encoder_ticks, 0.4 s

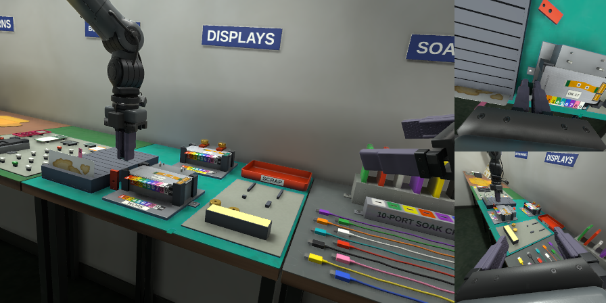R joints -66 48 -24 143 9 7 154, 173 -88 250, 69 68 -26, 72 -58 38, 94. L joints 79 76 -118 102 -52 -10 -71, 353 472 91, 2 0 -100, -6 -100 0, 12. Torso joints 592. Base. Camera -270 28 316, 93 26 -25, 29 -95 10
1294,2598,1770,3678,2151,2122,3799,94,2952,2916,706,3203,1462,1933,1243,12,592,0,0,2048

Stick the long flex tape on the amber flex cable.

1294,2597,1769,3678,2152,2122,3799,94,2931,2929,673,3399,1632,1722,1295,9,592,0,0,2048
